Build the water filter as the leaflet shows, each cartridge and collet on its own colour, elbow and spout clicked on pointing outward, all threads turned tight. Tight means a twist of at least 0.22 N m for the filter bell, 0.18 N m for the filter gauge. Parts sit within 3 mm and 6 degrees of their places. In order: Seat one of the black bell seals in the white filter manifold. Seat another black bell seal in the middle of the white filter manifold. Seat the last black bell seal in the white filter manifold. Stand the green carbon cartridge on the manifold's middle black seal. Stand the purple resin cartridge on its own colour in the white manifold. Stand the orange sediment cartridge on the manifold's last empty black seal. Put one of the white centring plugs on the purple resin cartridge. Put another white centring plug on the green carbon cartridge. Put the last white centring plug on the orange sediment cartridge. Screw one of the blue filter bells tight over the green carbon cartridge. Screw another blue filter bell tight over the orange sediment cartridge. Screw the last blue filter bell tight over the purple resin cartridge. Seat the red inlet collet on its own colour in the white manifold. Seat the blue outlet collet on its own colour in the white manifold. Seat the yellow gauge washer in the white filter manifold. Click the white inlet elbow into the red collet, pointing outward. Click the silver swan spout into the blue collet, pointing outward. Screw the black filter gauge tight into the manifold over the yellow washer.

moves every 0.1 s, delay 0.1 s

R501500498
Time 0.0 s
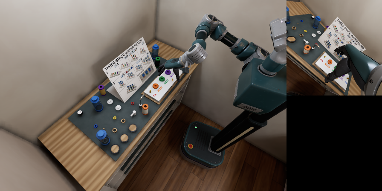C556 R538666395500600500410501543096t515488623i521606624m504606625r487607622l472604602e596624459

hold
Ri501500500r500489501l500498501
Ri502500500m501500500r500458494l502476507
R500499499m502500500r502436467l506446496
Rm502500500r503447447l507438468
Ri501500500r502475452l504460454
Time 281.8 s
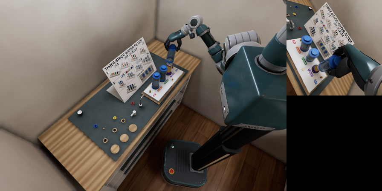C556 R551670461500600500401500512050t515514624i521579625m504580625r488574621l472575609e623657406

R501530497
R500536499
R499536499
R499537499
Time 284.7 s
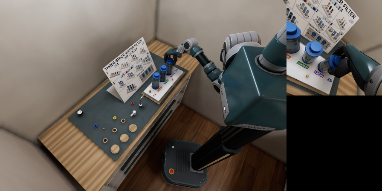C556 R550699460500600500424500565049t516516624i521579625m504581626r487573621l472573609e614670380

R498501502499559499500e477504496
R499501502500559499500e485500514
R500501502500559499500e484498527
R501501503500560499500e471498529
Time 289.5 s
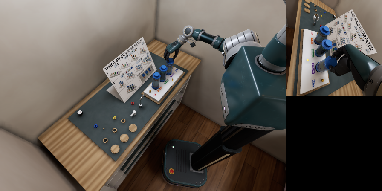C556 R551692461500600500405500470027t515526624i522569626m504568625r488561622l472564610e635639418

R500499499500556500500e515519465
R500499499500557500500
R500499500500558500500e489538460
R499499500500559499500t507538483i496474490m501487495
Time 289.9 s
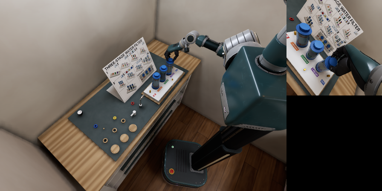C556 R551692461500600500406500535027t513527624i524569626m504569625r488561622l472564610e640646406

R500499500500561499500
R500500501500561499500
R501500501500561499500
R501500501500560499500
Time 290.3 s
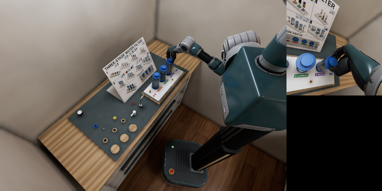C556 R551692461499600500462500592027t514526624i522569626m504568625r488561622l472564610e626663390

R501500500499560499500
R501500500499560499500
R501500500499560499500t507539483i498474491m500488496e429503504
R502500500499560498500t506532488i498479494m500491497
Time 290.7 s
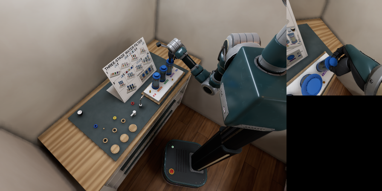C556 R551692461499600500542501591027t514526624i522569626m504568625r488561622l472564610e598673384

R502500500499559499500t502513497i499492498m500496499e422490504
R502500500499557499500t499500500i501500500m501501500e410482495
R501500498499539499500t500499500i501502500m501502500r500502500l500502500e428481493
Rt501499500i500502500m501502500r500503500l500503500e461487494
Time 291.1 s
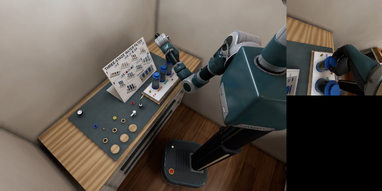C556 R551692462499600501595501532029t513524624i522569626m504568625r488561622l472564610e568669384

R502500498499487499500t501498500i499502500m500502500r500504500l500504500e496501487
R502499499500463500500t501495500i499504500m500504500r500506500l500506500
R502499499501449500500t501491500i499509499m500510500r500512500l500513500e545519481
R502499499501445500500t501493500i500506499m500507500r500512500l500512500e559519487
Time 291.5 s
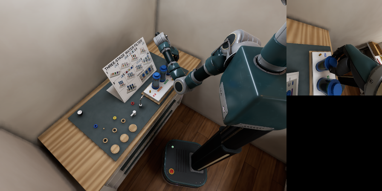C556 R551692462500600500592500538035t514522624i522573626m504572625r487566622l472568610e561668379

R502500499501444500500i500502499m500502500
R501499500501444500500t500499500i500499500e568509499
R501499501501445501500e588499519
R501499500501445501500t500501500e599486533
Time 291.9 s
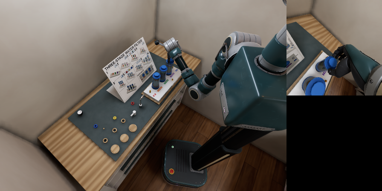C556 R551692461500600500541500591047t515516624i521578625m504578625r487577622l472579610e585674374

R502499499500445501500
R501499498500445501500
R500498499500445501500
R499499499500445501500
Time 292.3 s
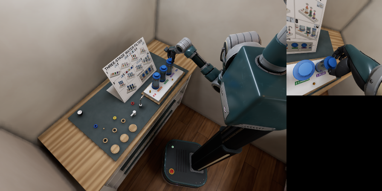C556 R551692461501600500467500594046t515516624i521578625m504577625r487578622l472580610e619668385

R500499500500445501500
R500499500500445501500
R500498501500445501500e517460545
R500498501500445501500
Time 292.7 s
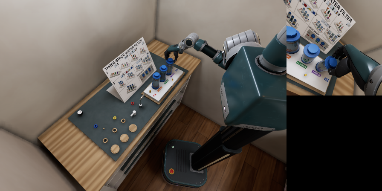C556 R551692461501600500407501538046t515516624i521578625m504577625r487578622l472580610e638649405

R499498500500445501500
R499499500500445501500t500502500i500498500m500498500r500498500
R499499500500445501500t500507500i500493500m500493500r500493500l500494500
R499499500500446501500t500512500i500488500m500488500r500488500l500490500
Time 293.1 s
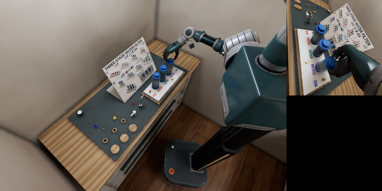C556 R551692461500600500404501473045t515517624i521577625m504577625r487577622l472580610e634641417

R499498499500462500500t500512500i500488500m500488500r500488500l500489500
R500498499500483500500t500507500i500488500m500488500r500488500l500489500
Rt499511497i499494498m500499499r500497500l500495500
Rt501528490i499487495m500496497
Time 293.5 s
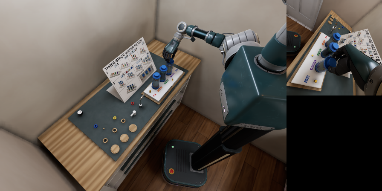C556 R551692461500600500431500428030t516523625i521569626m504566626r487564622l472568610e625635427

Rt503542481i499480492m500493495
Ri499479492m500490495
Rt504540482i499475491m500486495r500498500l501498500
R499498498500508500500t504538483i499474491m501486495
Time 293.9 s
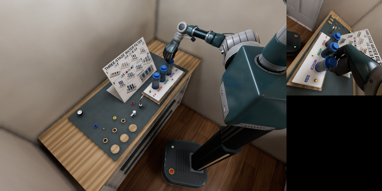C556 R551692462500600500430500428027t516527624i521570626m504568625r487564622l472566610e625635427

R499498498500528500500
R499499498500547500500
R500499498500557500500
R500499499500558499500
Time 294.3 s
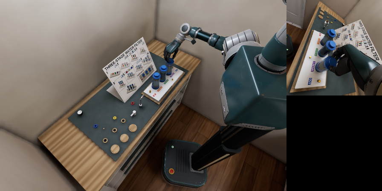C556 R551692461500600500411500454027t515526624i523569626m504568625r487562622l473564610e631639421

R499499499500558500500e517521461
R499499499500559500500e505528459
R499499499500559500500
R499500500500558500500e475541460
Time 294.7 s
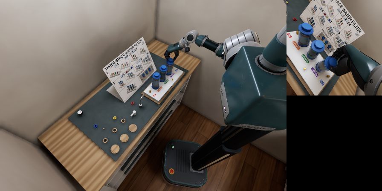C556 R551692461500600499405500531027t514527624i523569626m504568626r487562622l473564610e639648405

R499500500500558499500
R499500500500558499500t507539482
R499500500500559499500
R500500500500559499500
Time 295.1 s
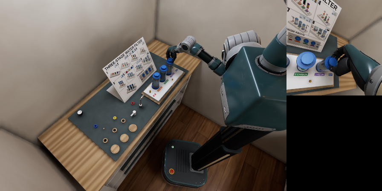C556 R551692461500600499455500590027t514526624i523569626m505568625r487562622l473564610e626664390

R500500500499558499500
R500500500499558499500t504525492i498485496m500492498
R500500500499558499500t501505499i500497500m500499500e431505502
R500500499499550498500t500499500i500501500m500501500r500501500l500501500
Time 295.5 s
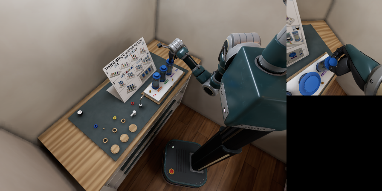C556 R551692461499600500533500594027t514526624i523569626m504568625r487562622l473564610e599673383

R500500499499529499500t500499500i500502500m500502500r500502500l500502500
R501501499499502499500t501499500i500503500m500502500r500503500l500503500
R503501499500472500500t501499500i500503500m500502500r500503500l500503500
R503500499500451500500t501493500i500507500m500507500r500511500l500510500e557499499
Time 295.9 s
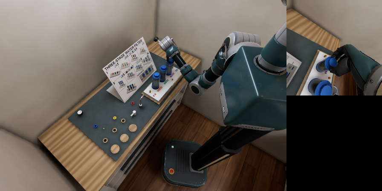C556 R551692462500600500566500575033t514523625i523571626m504571626r487564622l473566610e589673383

R503499499501442500500t501490500i499507500m500508500r500512500l500513500
R502499499501440500500t501492500i499504500m500505500r500511500l500512499
R500499499501440501500t500498500i499501500e570479515
R500499499500440501500
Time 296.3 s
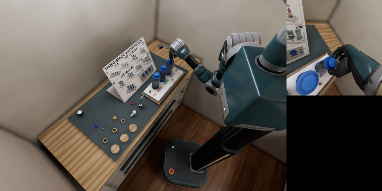C556 R551692462501600500505500600048t515515625i522578626m504578626r487575622l473578610e609671384

R500498499500440501500
R500498499501440501500t500501500i499500500
R500498499501440501500t500501500
R500499500500440501500e525452547
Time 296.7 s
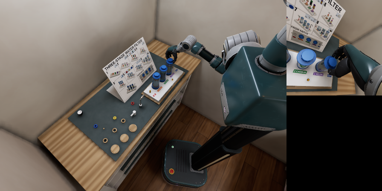C556 R551692461501600500431501572047t515516625i522578626m504578626r487577622l473580609e633657395

R500498500500440501500
R498498500500440502500e490471543
R498499499500440501500
R498499499500440501500t500505500i500495500m500495500r500495500l500494500
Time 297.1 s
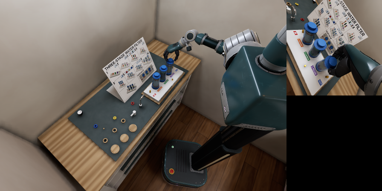C556 R552693461501600500400501499046t515516625i521578626m504578626r487577622l473580609e638641413

R499498499500440501500t500510500i500489500m500489500r500490500l500488500
R499498500500449501500t500512500i500487500m500487500r500488500l500487500
R499498500500470501500t500512500i500486500m500487500r500487500l500488500
Rt500503499i500495499m500498499r500494500l500495500
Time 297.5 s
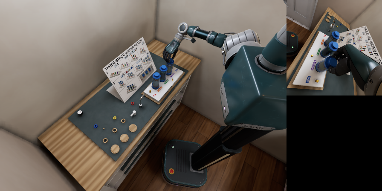C556 R551692462500600500430500428031t515524625i521570626m504569626r487569622l473570609e626634428

Rt500519494i500487496m500496497r500497500l500497500
Rt502535486i499480492m500493495
Rt503541481i499476491m500489495
Rt503539483i499475491
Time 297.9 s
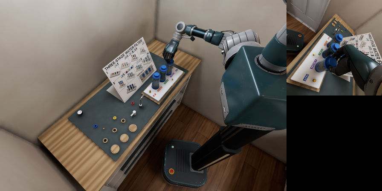C556 R551693462500600500437500422028t516525624i521569626m504568625r487562622l473564609e623633430

R500498498500501500500t504539482i499473490m501486495r500498500l500498500
R500498498500518500500t504538483
R500499498500540499500
R501499498500556499500
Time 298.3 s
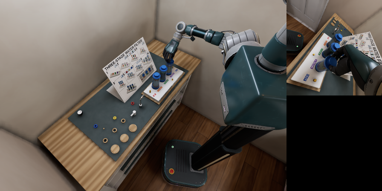C556 R551693462500600500431500427027t516527624i523569626m504568625r487561622l472563609e625634428

R501499499500560500500
R501499499500558500500
R500499499500556500500
R500499499500555500500e508523466
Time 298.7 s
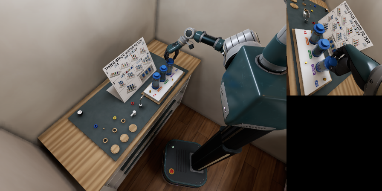C556 R551693461500600500400500496027t514527624i523569626m504568626r487560622l472562609e638640414

R500499499500556500500
R500499500500558500500e476544460
R500500500500559499500
R500500500500560499500
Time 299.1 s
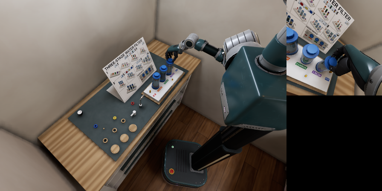C556 R551693461500600500425500566027t514527624i523569626m505568626r487560622l472562609e637653399

R500500501500561499500t506539482
R500500501500561499500
R500500501499560499500
R500500501499560499500t503522494i498486497m500493498e429514499
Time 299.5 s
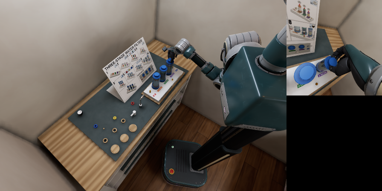C556 R551693461499600500508500600027t514526624i523569626m505568625r487560622l472562609e607671385

R500500500499560499500t500501500i500501500m500500501
R500500500499548498500t500499500m500501500r500501500l500501500
R501500500499526499500t501500500i501502500m500502500r500502500l500502500
R502500499500496499500t502499500i500502500m500502500r500503500l500503500
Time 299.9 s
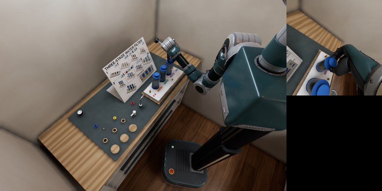C556 R551692462499600500569500573030t513524625i523570626m504569626r487561622l472562609e588672385

R503500499500468500500t502499500i500503500m500503500r500504500l500504500e539500500
R503500499500450500500t502492499i499508499m500508499r500511500l500512500
R503499500500443500500t501490499m500508499r500512500l500514500
R502499500501442500500t500492499i499504499m500505499r500512500e569484508
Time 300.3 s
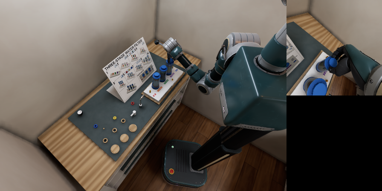C556 R551693462500600500545500590037t515521625i523574626m504573626r487566622l472568609e598672385

R500499499501442500500t500498500i499501500m500501500l500506500
R500499499501442500500t500502500
R500499499500442501500
R501499500500442501500
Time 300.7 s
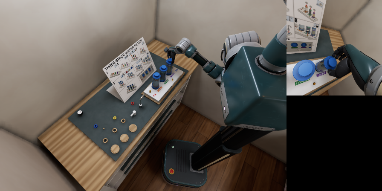C556 R551693461501600500468500595048t515514624i522578625m504577625r487577622l472579609e624664390

R501499500500442501500
R500499500501443501500
R499499500500444501500e511457544
R499499500500445501500
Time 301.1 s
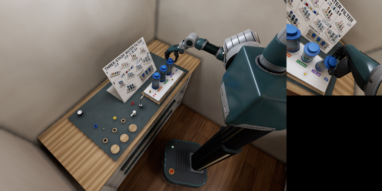C556 R552693461501600500410501544046t515516624i521578625m504577625r487578622l472580609e641645405

R499498500500444501500
R499498500500442501500
R498498500500442501500
R498499499500442501500
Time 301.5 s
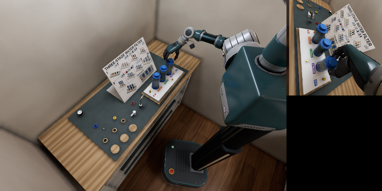C556 R552693461501600500405501469046t515516624i521578625m504577625r487578622l472580609e636635421

R499499499500443500500
R499499499500443500500
R500499499500443500500
R500499499501443500500
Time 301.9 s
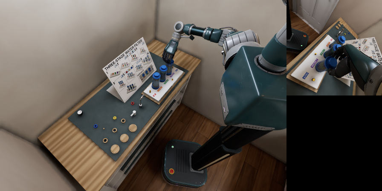C556 R551693461500600500455500411046t515516624i521578625m504577625r487578622l472580609e620628434

R501498499501443500500
R501498499501443500500t500505500i500495500m500495500r500494500l500494500
R500499498500443500500t500510500i500490500m500490500r500489500l500489500e469486510
R500499498500453500500t500511500i500488500m500488500r500487500l500487500e477482510
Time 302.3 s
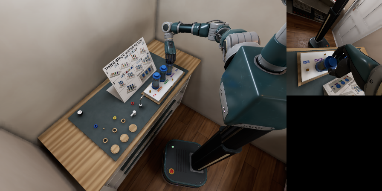C556 R551693462500600500531501405045t515517624i521577625m504576625r487577622l472579609e604623441

R502499498500474500500t500510500i500488500m500488500r500487500l500488500
Rt500509501i500501500m500498500r500494500l500495500
R502501499500499500500t501511497i499492497m500498498r500499499l500499500
Rt503527490i499485495m500495497
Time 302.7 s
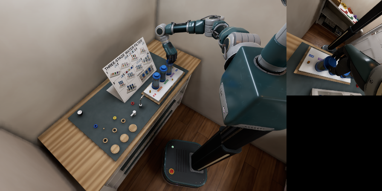C556 R551692461500600500568500427029t515524625i521570626m504567626r487562622l472564609e599617444

R502501498t505538482i499475492m500488495
hold
R503500498500503500500t505537483i499474491m501486495r500498500l500498500
R503500498500521500500i499473491
